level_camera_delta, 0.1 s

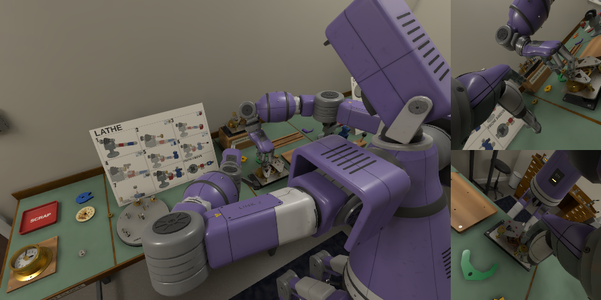R 158 637 650, -1 100 -1, 60 -1 -80, 21, tips 15 29 124, 23 65 125, 6 65 126, -10 40 66. L 32 593 572, -2 89 46, -10 45 -89, 96, tips 15 12 123, 24 -105 124, 6 -106 125, -10 -40 66. Base. Camera 713, 0 67 74, 100 0 0

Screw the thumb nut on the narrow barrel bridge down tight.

R501499502501493499499t499500500i500500500m500499500r500500500 L500500500t500500500i500500500m499500500r500500500 B500500500
